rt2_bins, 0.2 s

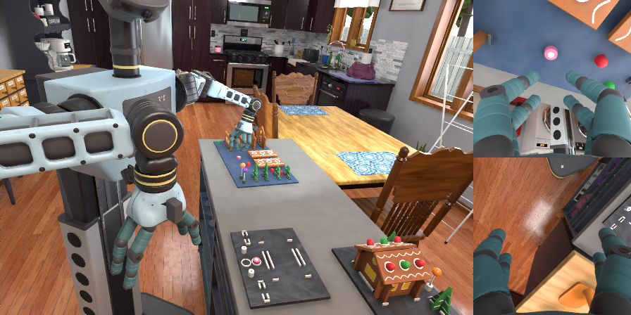R 331 -289 290, 0 0 -100, 36 93 0, 112, tips 19 -66 131, 19 66 131, -19 66 131, -19 -66 131. L 139 656 77, -16 -32 -94, 88 -47 1, 32, tips 19 24 131, 19 -24 132, -19 -24 131, -19 24 131. Base. Camera 557 -601 653, -29 86 -43, 93 35 8

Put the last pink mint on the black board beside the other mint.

0 128 128 128 128 128 128 0 128 128 128 128 128 128 128 128 128 128 128 128 128 128 121 128 128 128 182 128 128 128 128 128 128 128 128 128 128 128 128 128 128 128
